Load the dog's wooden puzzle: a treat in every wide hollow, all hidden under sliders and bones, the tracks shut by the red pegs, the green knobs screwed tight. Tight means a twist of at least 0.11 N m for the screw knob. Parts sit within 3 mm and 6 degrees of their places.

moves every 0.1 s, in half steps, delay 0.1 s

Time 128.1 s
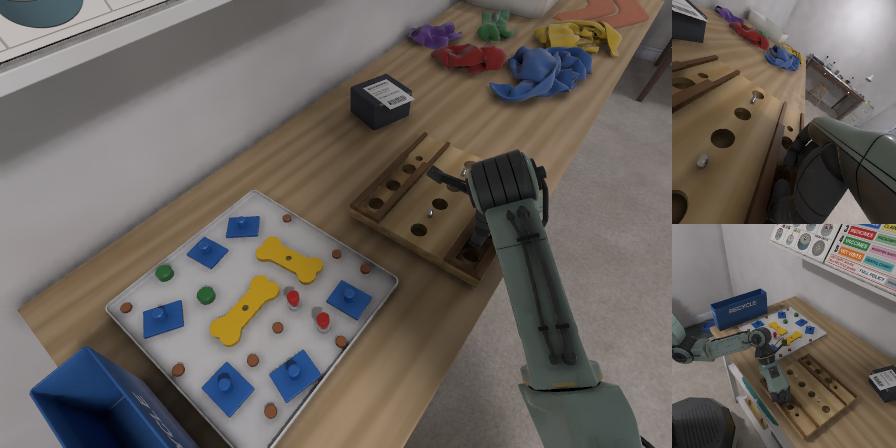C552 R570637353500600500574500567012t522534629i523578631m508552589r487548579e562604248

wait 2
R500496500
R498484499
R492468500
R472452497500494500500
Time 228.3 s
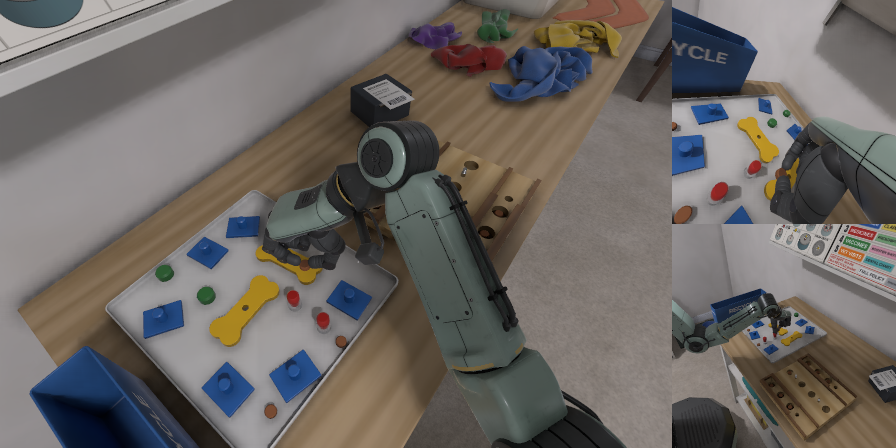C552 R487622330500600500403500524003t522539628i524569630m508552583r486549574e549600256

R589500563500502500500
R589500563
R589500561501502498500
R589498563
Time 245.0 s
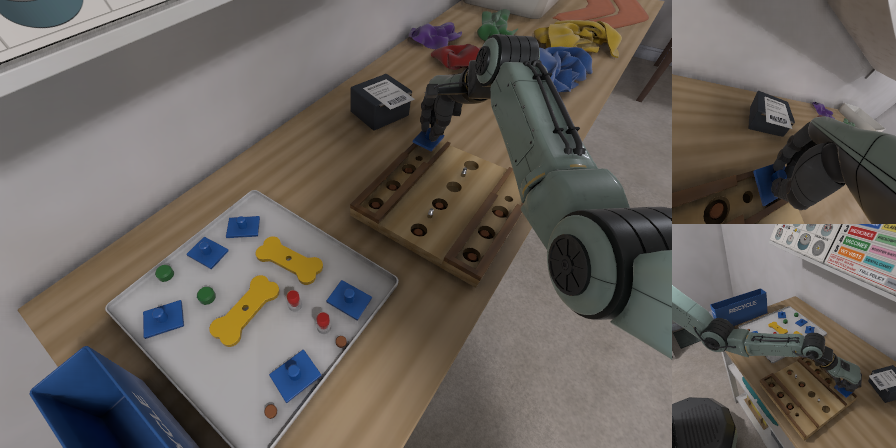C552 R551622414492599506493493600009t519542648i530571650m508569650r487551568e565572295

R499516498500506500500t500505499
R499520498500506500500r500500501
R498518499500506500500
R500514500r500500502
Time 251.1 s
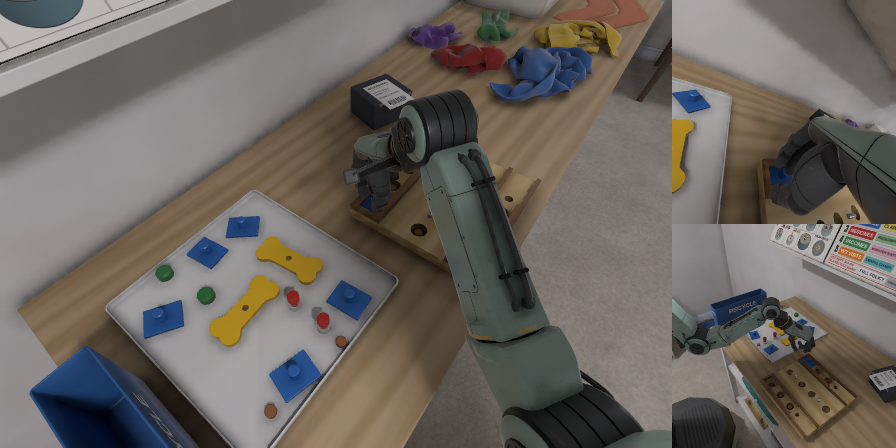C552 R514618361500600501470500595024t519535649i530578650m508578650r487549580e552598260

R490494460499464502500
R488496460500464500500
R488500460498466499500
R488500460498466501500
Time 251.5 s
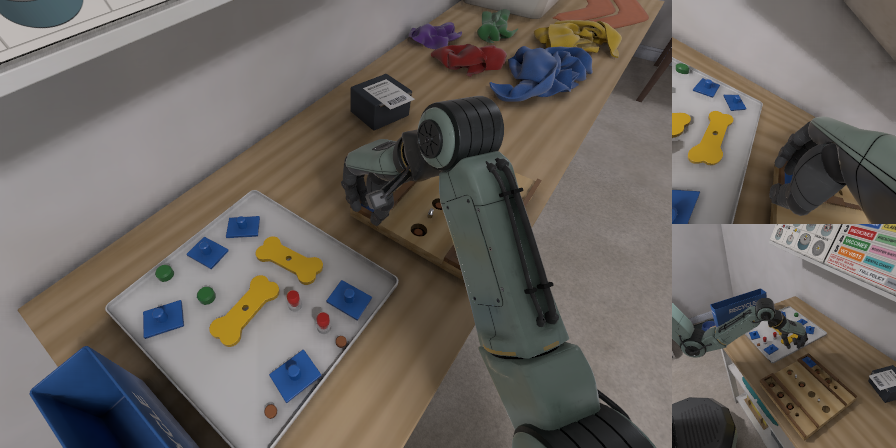C552 R511617352500600501445499583024t519535649i530578650m508578650r487549580e554600257

R489500462498466501500
R490500460498464499500
R488502460500464500500
R488502460500466500500
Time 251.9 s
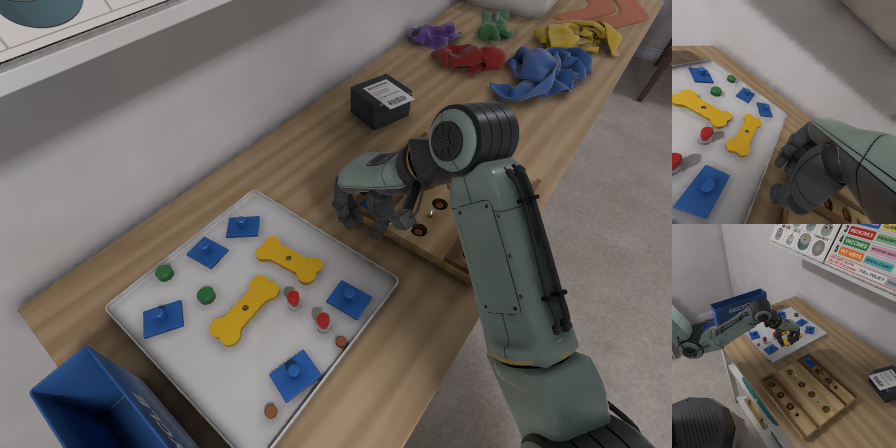C552 R509617343500600501425500566024t519535649i530578650m508578650r487549580e556601255

R488502460498466501500
R488504460498464501500
R490506460498464499500
R489508462498466499500
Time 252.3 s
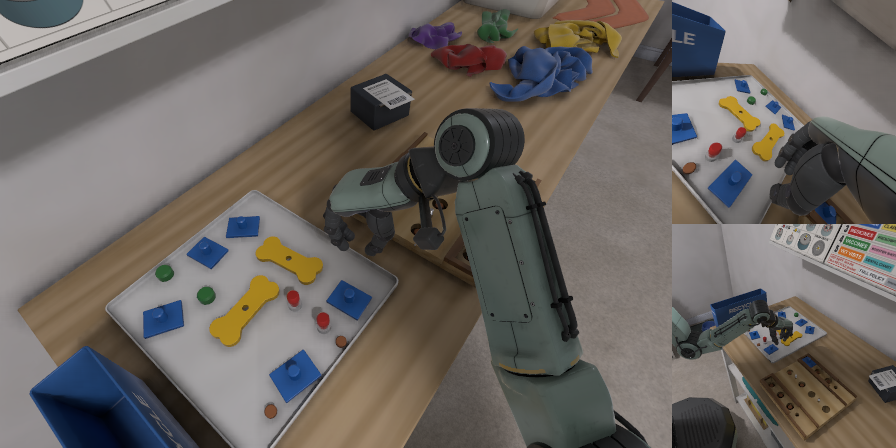C552 R506618334500600501410499543024t519535649i530578650m508578650r487549580e557602253

R487510461498466499500
R488514460498468499500
R488518460499472502500
R492520469499484502500
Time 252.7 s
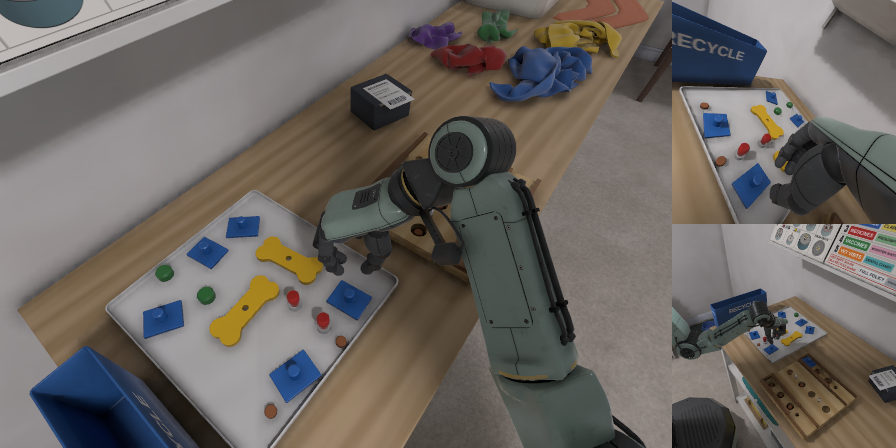C552 R504621326500600500402500520024t519535649i530578650m508578650r487549580e556602252

R496516482
R498510493498500499500
hold
hold
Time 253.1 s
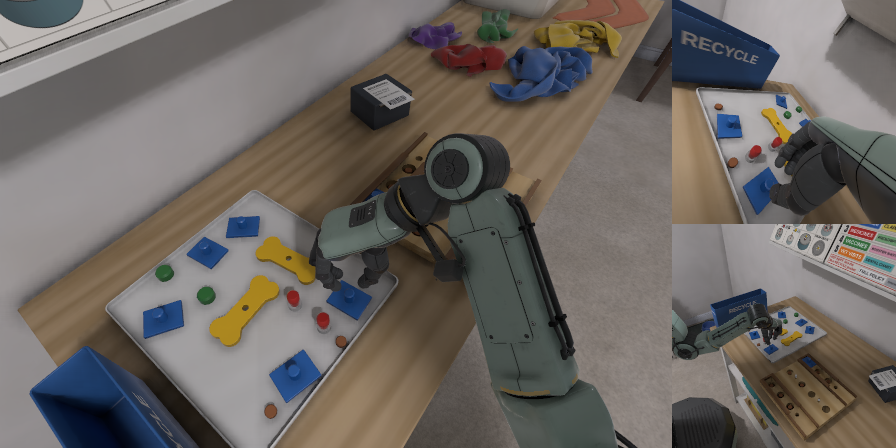C552 R503624322500600500401500515024t519535649i530578650m508578650r487549580e557604249

hold
hold
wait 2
R500514500
R500530500
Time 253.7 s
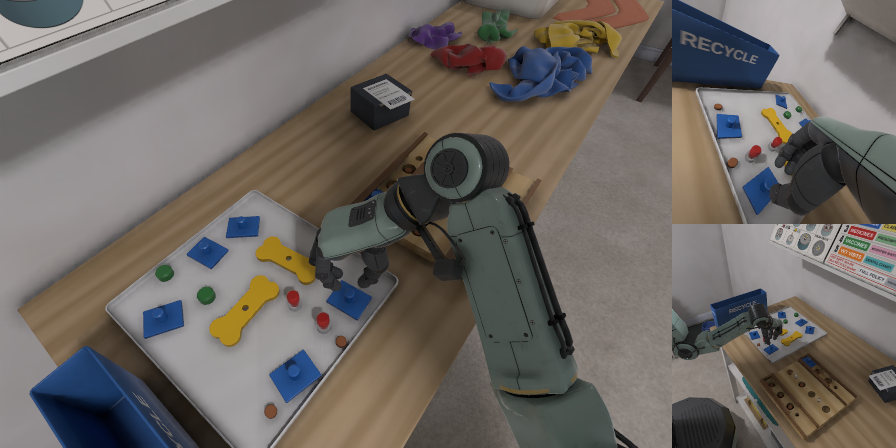C552 R503624322500600500401500515024t519535649i530578650m508578650r487549580e557604249

R500542500
R500544500
R500534500
R501520498
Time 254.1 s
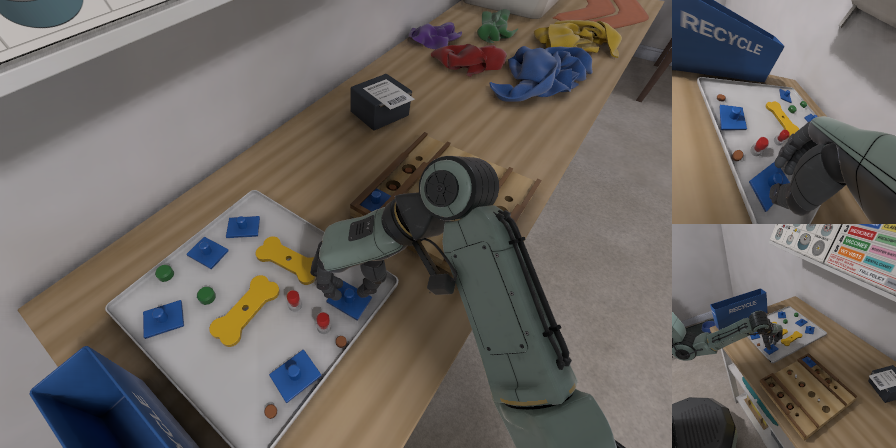C552 R503633322500600499401500515024t519535649i530578650m508578650r487549580e558604246

R502508499
hold
R499500502
hold
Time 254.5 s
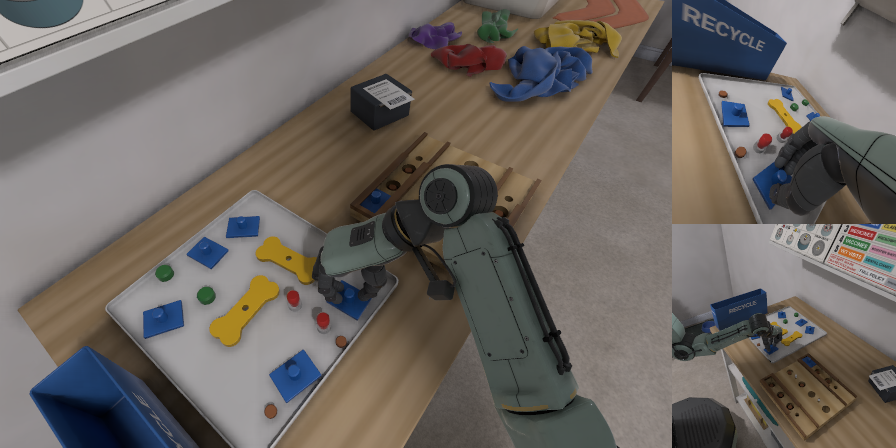C552 R503634322500600500401500515024t519535649i530578650m508578650r487549580e558605245

Rt500502500i500497500m500498500
Rt500506500i500494500m500495500
hold
Rt500505500i500494500m500495500
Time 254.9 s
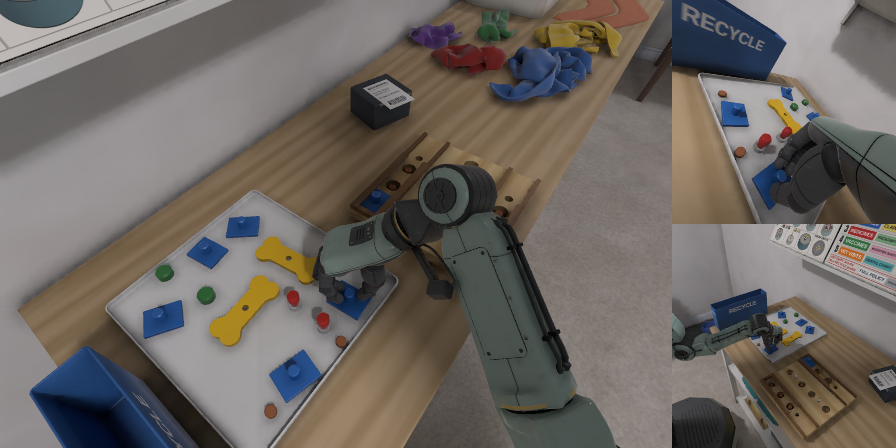C552 R503634322500600500401500515017t519538649i530574650m508575650r487549580e558605245

Rt500505500i500494500m500495500
Rt501500500i500496500m500495500
Ri500499499m500495500
Rt500500499m500495500
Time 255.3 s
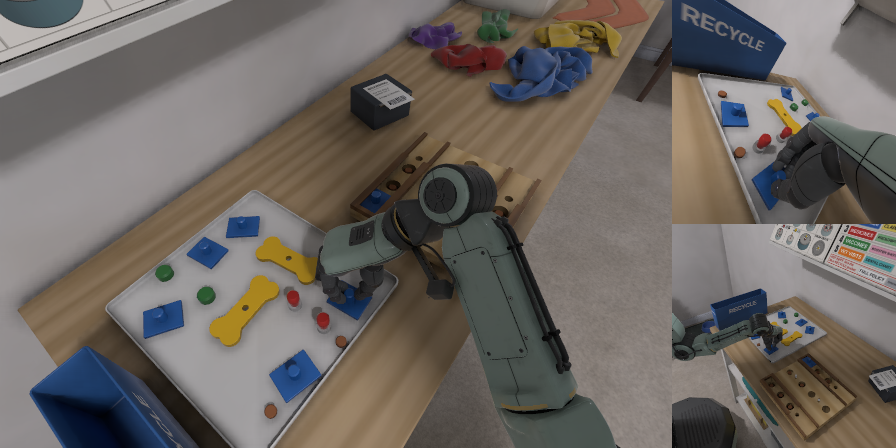C552 R503634322500600500401500515011t519540649i531570651m508570650r487549580e558605245

Rt500503499i500498499m500499500
Rt500507498i499495499m500499499r500500499
Rt501509498i499494499r500500496
Rm500498498
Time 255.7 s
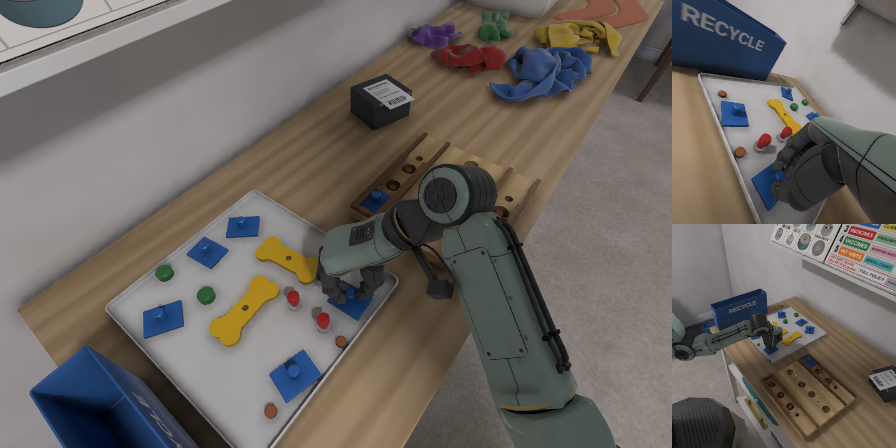C552 R503634322500600500401500515010t519539649i531569650m508568650r487549579e558605245

Rr500500496
Rr500500497
Rr500500497
R500498500t501508498r500500497
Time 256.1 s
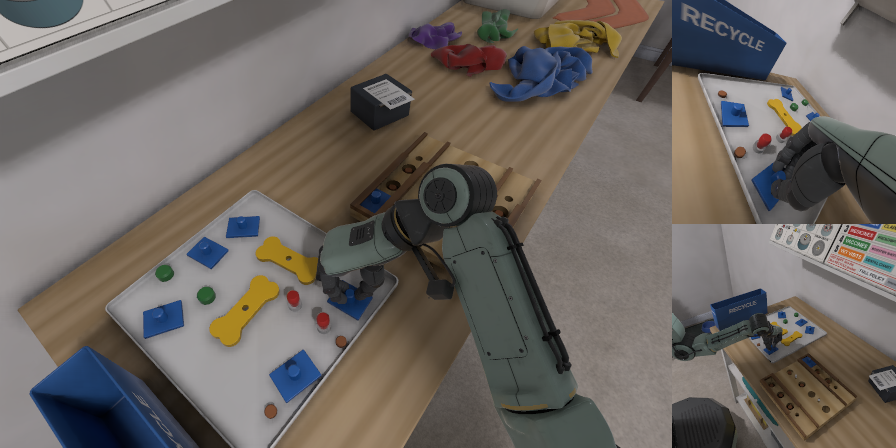C552 R503634322500600500401500515009t519540649i531569650m508568649r487549574e558605245

R500494500r500501497
R500490500m500497499r500501497
R500478500
R502464501r500501498
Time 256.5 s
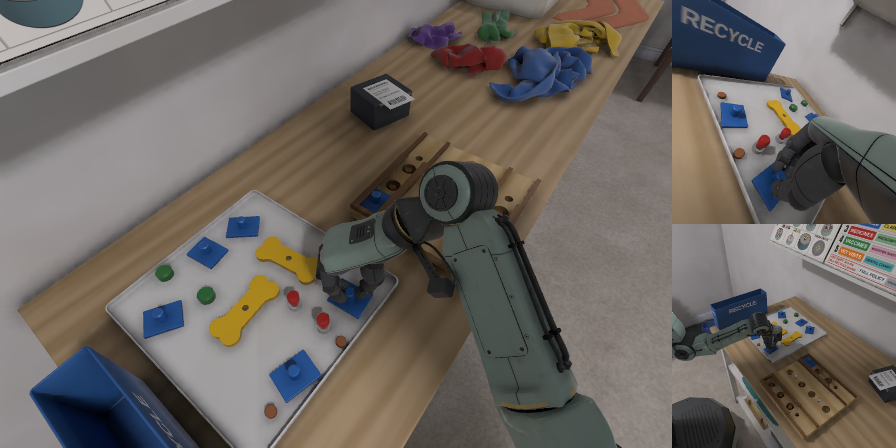C552 R503633322500600500401500515009t519540649i531569650m508568649r487550570e558605245

R507440512t501509498
R514426526500502500500r500501498
R523434547498512499500i499494498
R532456560498524499500r500501499
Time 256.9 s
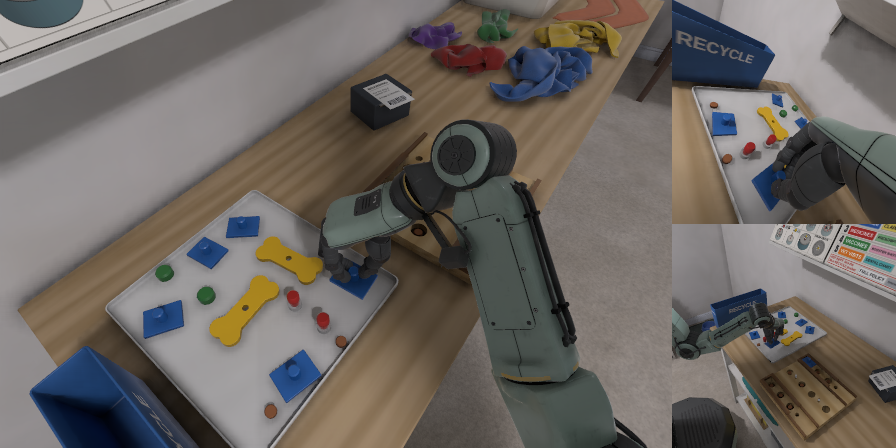C552 R505619326499600500401499517009t519541649i531569651m508568650r487551568e557603251

R534474565498532501500t501509497
R533484563498534501500
R532490560500534500500
R532496560500536500500
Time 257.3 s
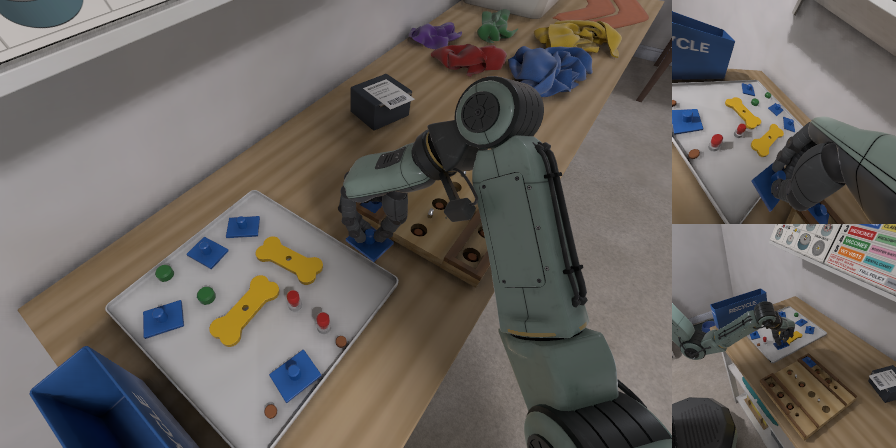C552 R512614340498600498408499540009t519541649i531569650m508568650r487552568e558599260

R534498561499536502500
R534500561501536502500
R534500561502536501500
R532500560502536501500
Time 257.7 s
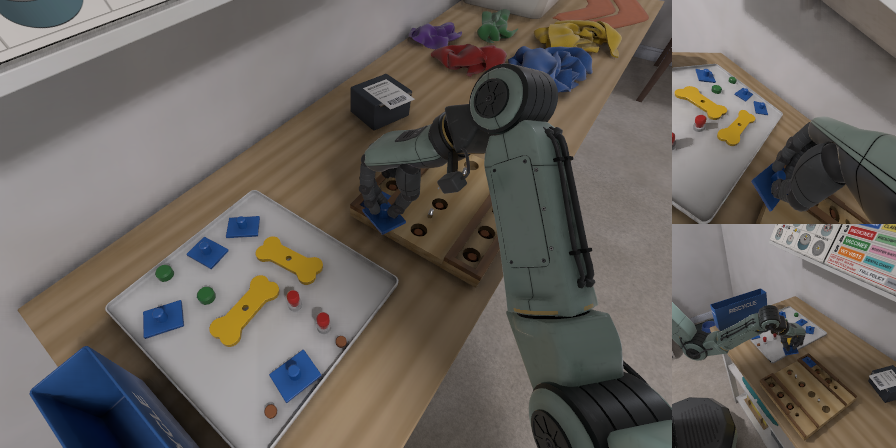C552 R520614354497600498423499563009t519541648i531569650m508568650r487552568e560597264

R532500560501536502500
R532500560501534502500
R531500562502534501500
R532500560502536501500
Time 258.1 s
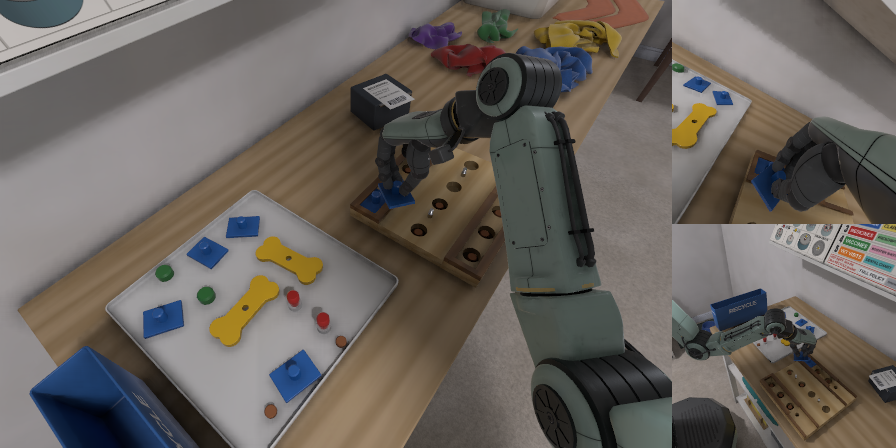C552 R527614367495600499442498581009t519541648i531569650m508568650r487552568e561595269

R532500560502536501500
R532500560501536502500t502509498m499496498
R533500563501536502500
R534500561502536501500
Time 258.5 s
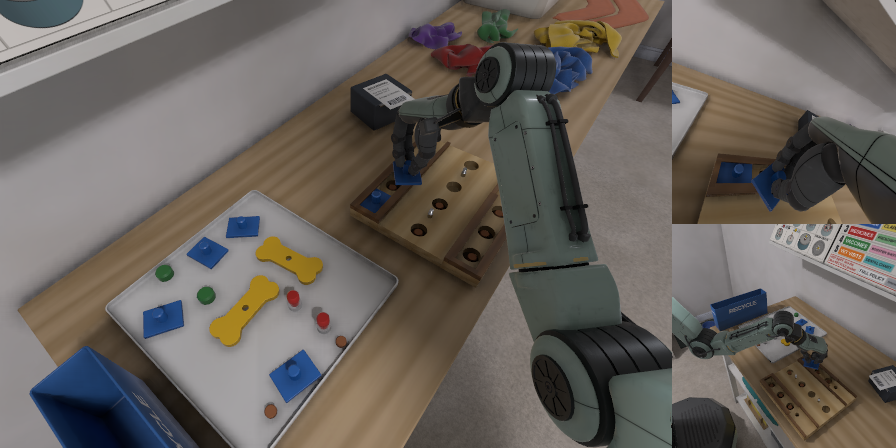C552 R534614380492600500466498594008t519541649i531569650m508568649r487552568e561591274

R532500560502536501500
R530500560504536501500
R530502560504536501500
R532504560504536501500
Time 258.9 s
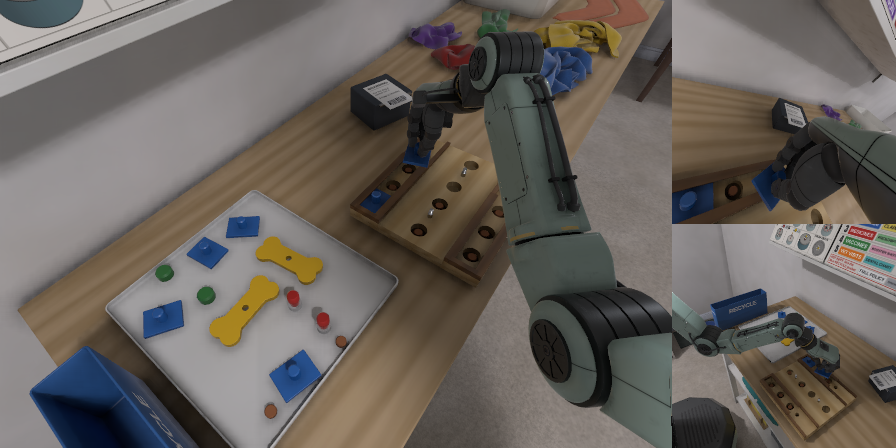C552 R541614394491600502493497600008t519541649i531569650m508567649r487552568e561586281

R532508560502536501500
R530512560502534499500
R528520557504526499500
R524526550504518499500
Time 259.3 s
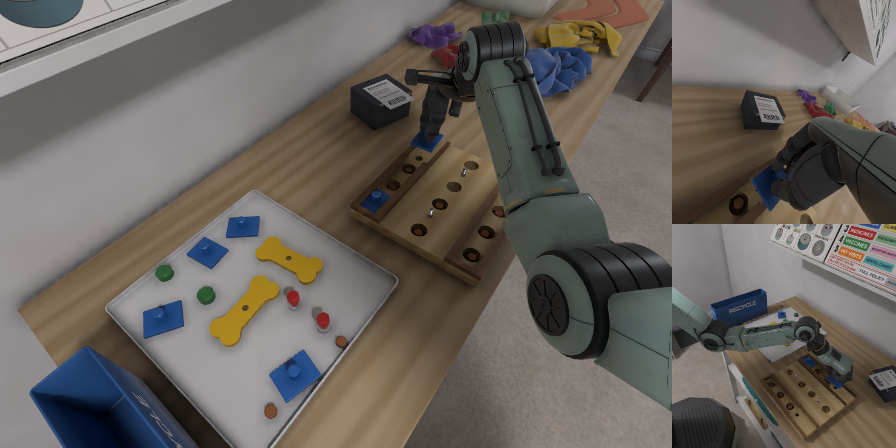C552 R548616407491600505518497598008t519541649i531569650m508567649r487552568e560579289

R516526533502510499500
R508520517i498493498m500498500
R503512505
hold
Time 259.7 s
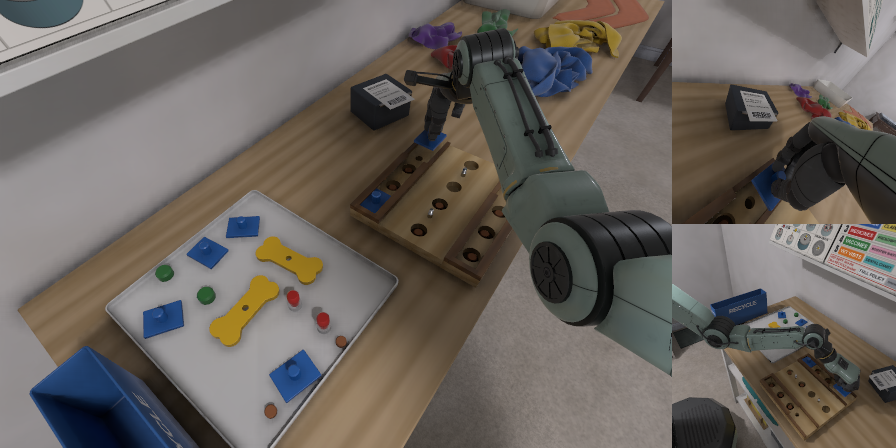C552 R552621414492599506525496597008t519541649i531569651m508567649r487552568e560573294

hold
hold
hold
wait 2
R498508501
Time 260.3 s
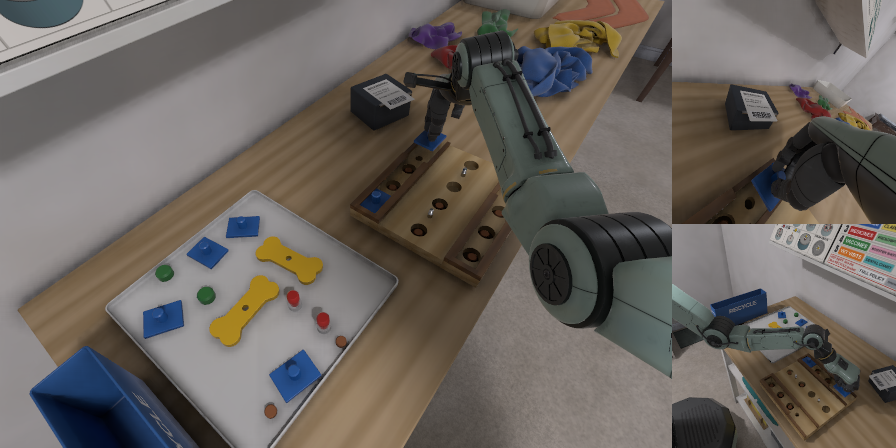C552 R552621414492599507525495597008t519541649i531569651m508567650r487552568e560573294

R497518503
R495524503
R498522501
R498514499499502502500
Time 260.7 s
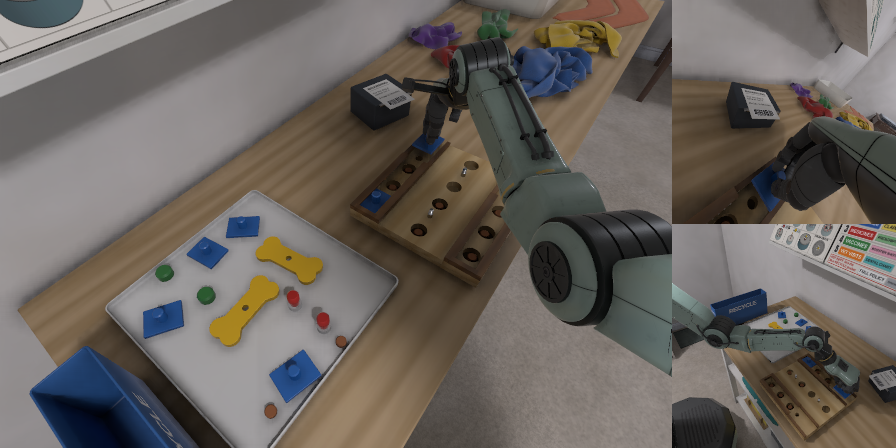C552 R551625414492599506524496597008t519541649i531569651m508567650r487552568e560573294

R500506500
R502504499500500500500
R503504497499500498500
R500504500495500495500
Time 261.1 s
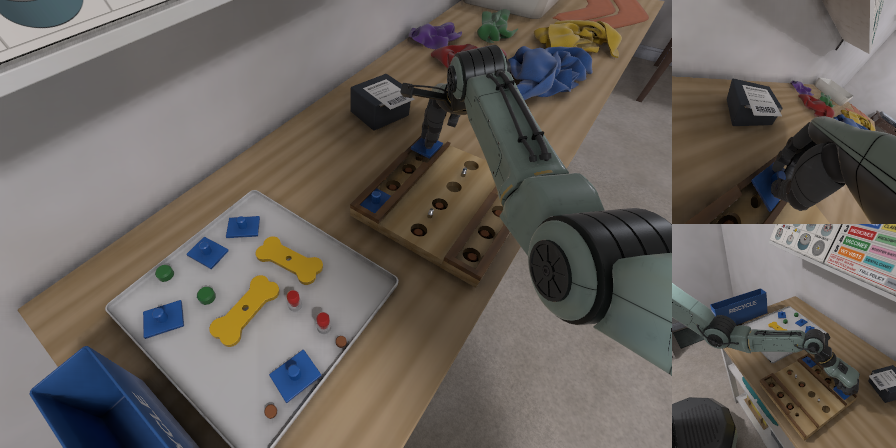C552 R551627414492599506525496597008t519541649i531569651m508567650r487552568e560573295

R495506503494500490500
R495508505492500490500
R495506505492500490500
R498502501
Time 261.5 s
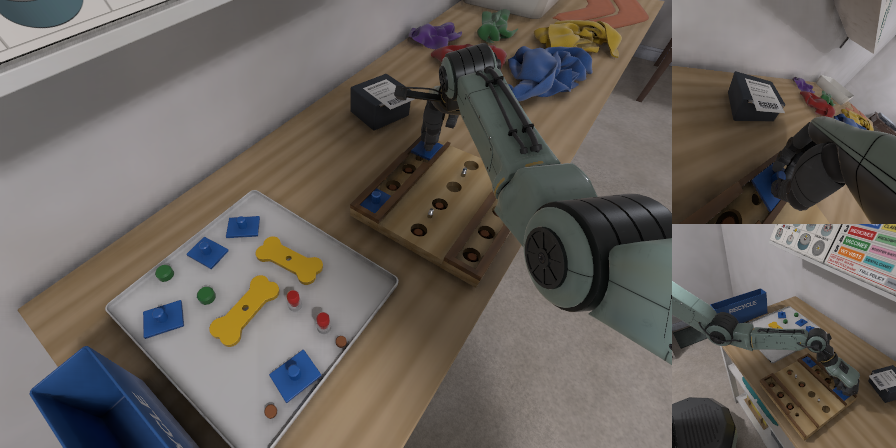C552 R551629414497600502525499597008t519541649i531569651m508567650r487552568e558569297

R498502499
hold
hold
R494502492
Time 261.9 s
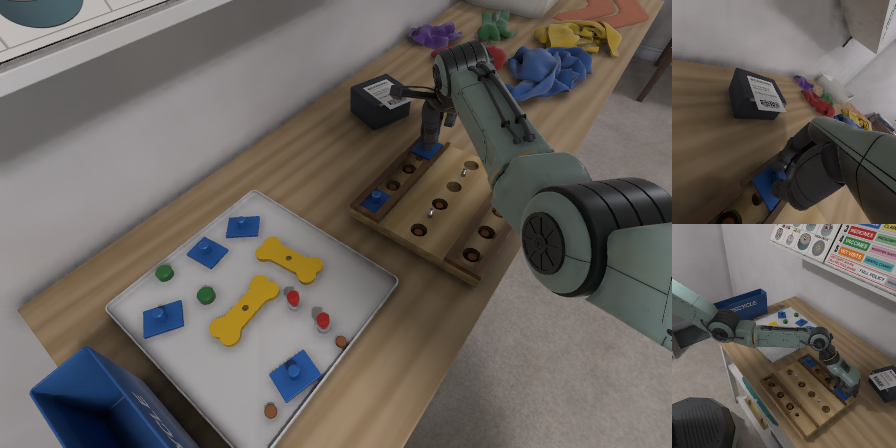C552 R551629415500600500525500597008t519540649i531569651m508567650r487552568e557567299

R484502481
R472500466
R459500450
R452502440
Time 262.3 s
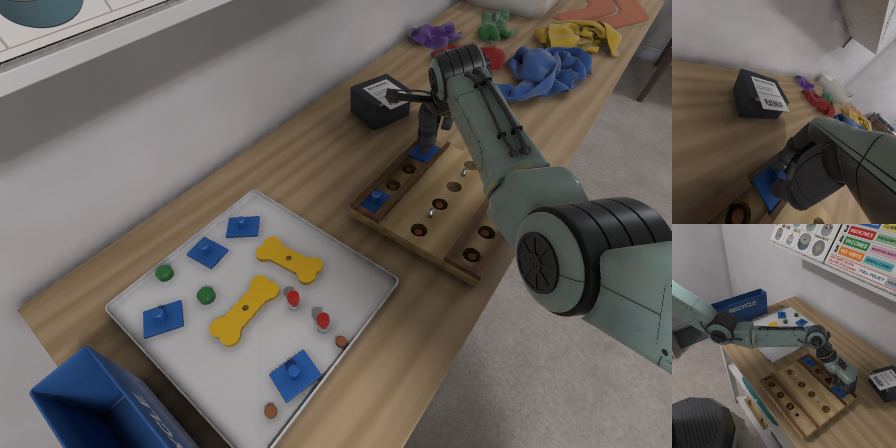C552 R548629411500600500525500597008t519540649i531569651m508567650r487552568e556572295

R447502434
R447500434
R449500437
R455502445
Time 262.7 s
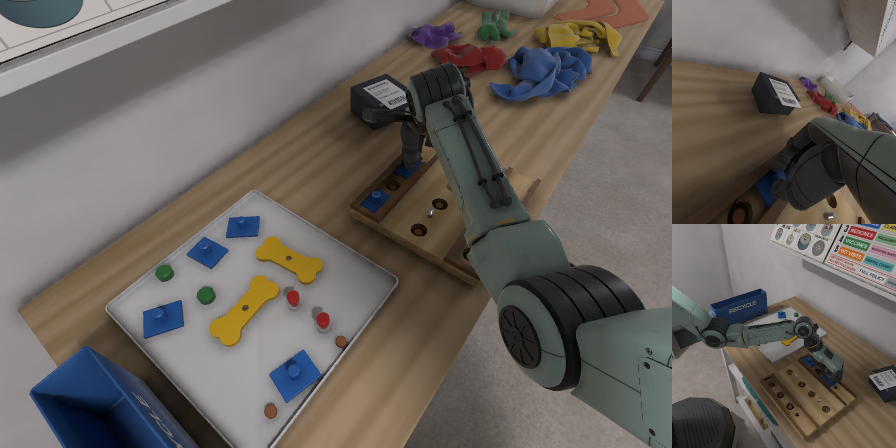C552 R537629397500600501525499597008t519540649i531569651m508567650r487552568e552583283

R464500455
R475500471
R486502482
R494500492
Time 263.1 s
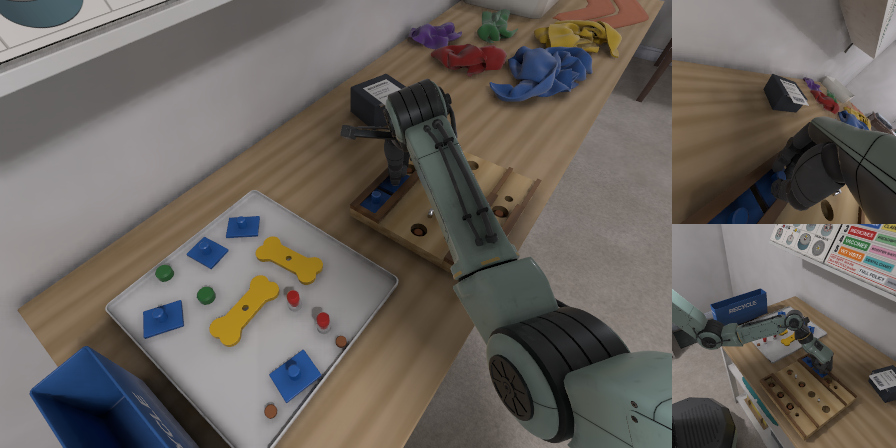C552 R529629387500600501525499597008t519540649i531569651m508567650r487552568e549589276

hold
hold
hold
Rt501505499i499496499m500499499
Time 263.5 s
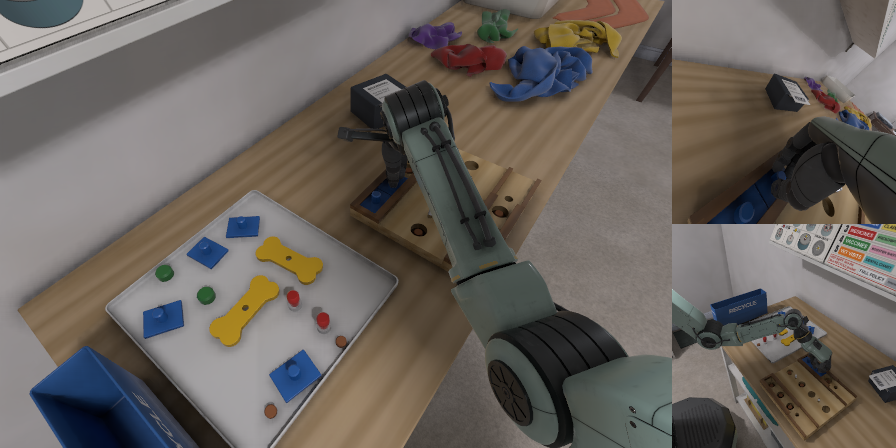C552 R528629386500600500525500597008t519540649i531569651m508567650r487552568e549589275

Rt500501500i500499500m500499500
Rt500499500i500501500m500501500
hold
Rt500499500i500501500m500502500
R498500499t500499500i500501500m500502500
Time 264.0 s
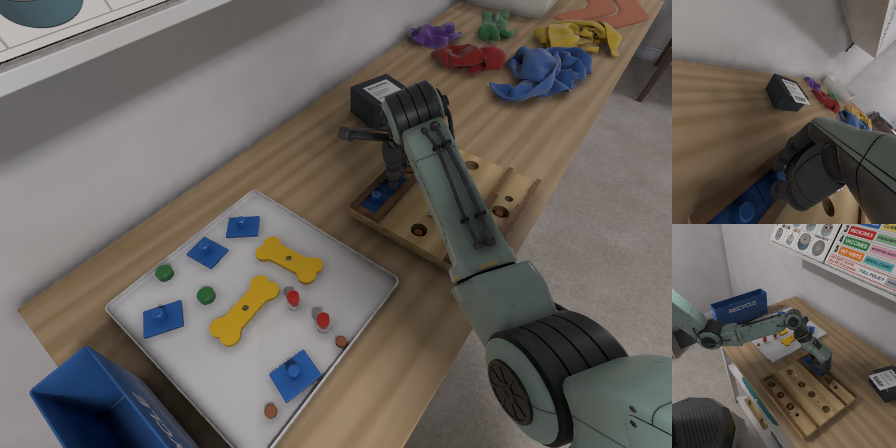C552 R528629386500600500525500597011t519539649i531570651m508568650r487552568e549589275

Rt500495500i499506500m500506500r500500501
Rt501493500i499510499m500511500r500498505
Rt501495499i500507499m500509500r500497508
Rt501499499m500504500r500497508
Rt500502500i501500500r500499506
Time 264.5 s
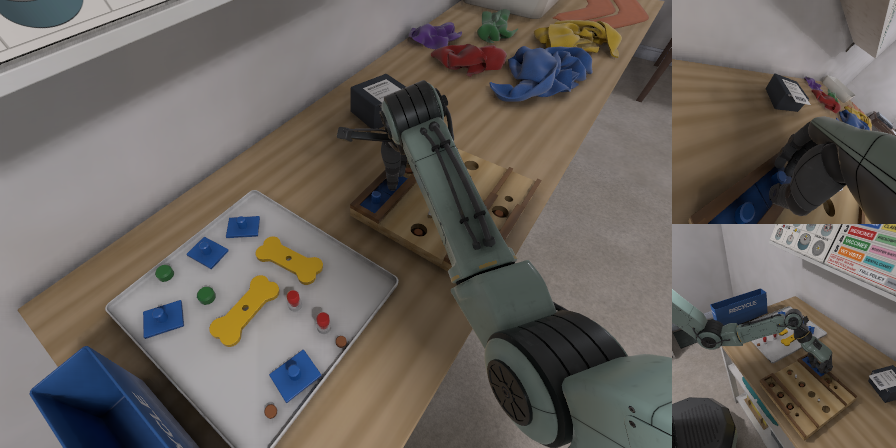C552 R528629386500600500525500597026t519533649i530578650m508578650r487550572e549589275

Ri500499500r500500504
hold
Rm501500500r500500502
hold
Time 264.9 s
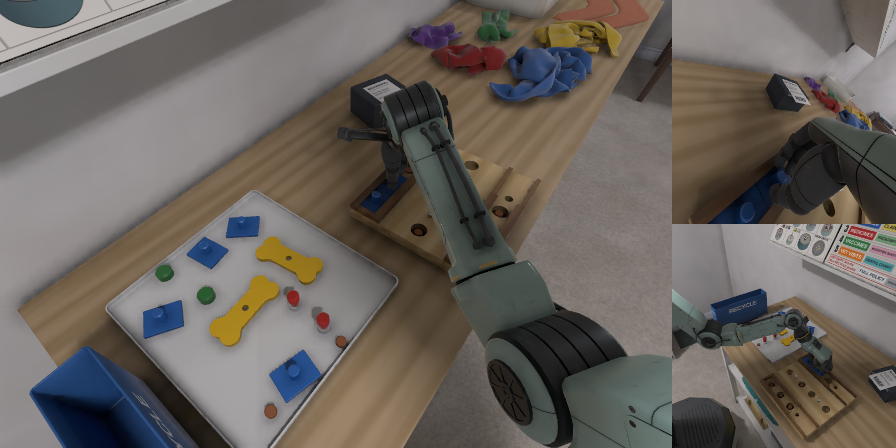C552 R528629386500600500525500597024t519535649i530578650m508578650r487549579e549589275

hold
R501492498
R499478496
R489464478
R477454455500498500500
